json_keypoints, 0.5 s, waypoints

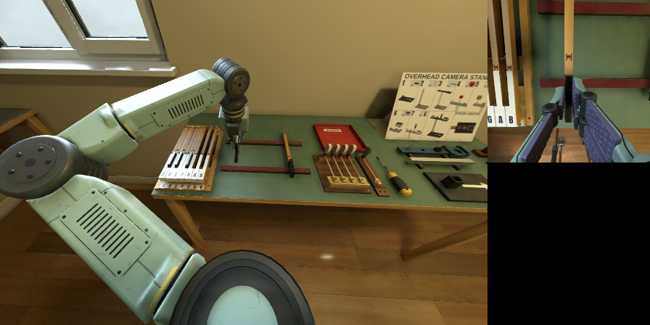R 686 14 136, 18 -2 -98, -6 -100 1, 9. Camera 236 -2 519, 69 -1 -73, -2 -100 0
{"arm": {"points": [664.6, 17.1, 253.8, 686.7, 28.9, 135.5, 684.9, -0.3, 135.9]}}

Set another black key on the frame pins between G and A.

{"arm": {"points": [673.0, 155.6, 244.6, 695.0, 163.6, 126.5, 693.7, 143.2, 126.6]}}
